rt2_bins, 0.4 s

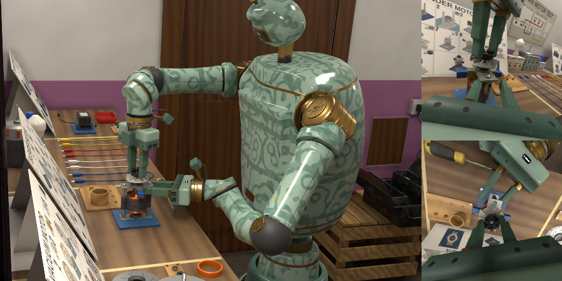R 485 -4 143, 0 0 -100, -45 89 0, 32. L 453 -16 86, 90 -43 -4, -43 -90 -1, 36. Base. Camera 828 1399 682, -34 -89 -30, -94 34 7

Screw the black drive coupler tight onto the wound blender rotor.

0 128 128 128 129 128 33 205 128 128 128 128 128 128 172 128 128 128
